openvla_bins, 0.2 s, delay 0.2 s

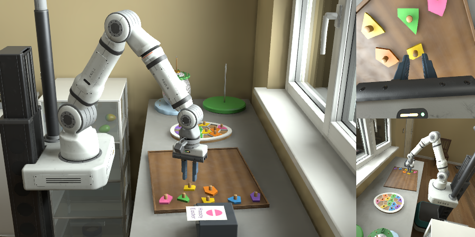R 40 203 1596, 0 94 35, -93 -13 34, 25. Camera 809, 0 -94 -35

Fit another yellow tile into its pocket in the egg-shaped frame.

128 133 130 128 128 128 57
